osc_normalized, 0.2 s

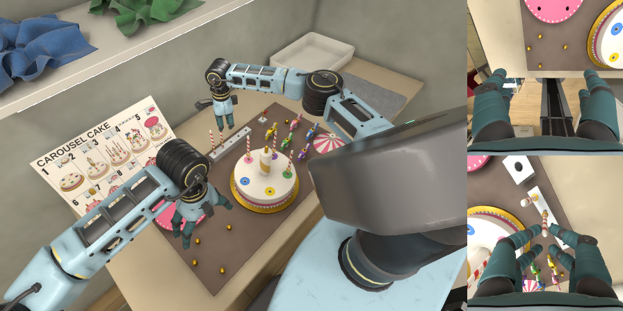R 615 -234 1014, 0 0 -100, 87 -50 0, 10, tips 18 -12 131, 19 14 131, -19 13 131, -19 -12 131. L 340 76 1118, 0 0 -100, 0 -100 0, 112, tips 19 66 131, 19 -66 131, -19 -66 131, -19 66 131. Base. Camera 97 168 1664, 47 -39 -79, -69 -72 -6

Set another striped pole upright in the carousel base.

[0.000, 0.000, 0.000, 0.000, 0.000, 0.000, 0.97, 0.000, 0.015, 0.000, 0.000, -0.013, 0.006, 0.000, -0.012, 0.006, 0.000, 0.018, 0.000, 0.000, 0.000, 0.000, 0.000, 0.000, 0.000, -1.00, 0.000, 0.000, 0.000, 0.000, 0.000, 0.000, 0.000, 0.000, 0.000, 0.000, 0.000, 0.000, 0.000, 0.000, 0.000]
